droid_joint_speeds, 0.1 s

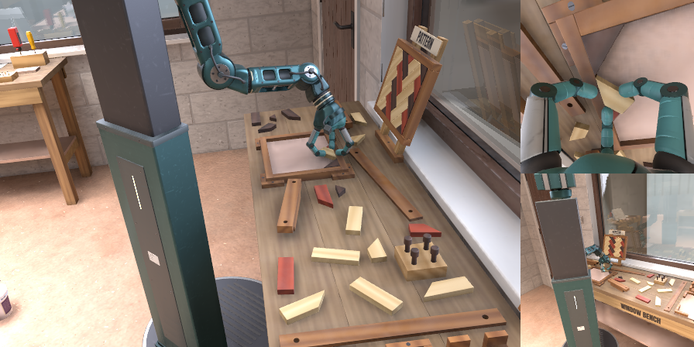R joints 31 3 80 -39 -63 -110, 349 -236 824, 1 -3 -100, -2 100 -3, 36, tips 0 -25 135, 24 14 136, -24 14 136. Torso joints 824. Base. Camera -709 -963 1479, 63 61 -48, 66 -75 -10

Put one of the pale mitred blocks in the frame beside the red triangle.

[0.00, 0.00, 0.00, 0.00, 0.00, 0.00, 0.77, 0.000, 0.000, 0.000, 0.000, 0.000, 0.000, 0.000, 0.000, 0.000, 0.000, 0.000, 0.000, 0.00]
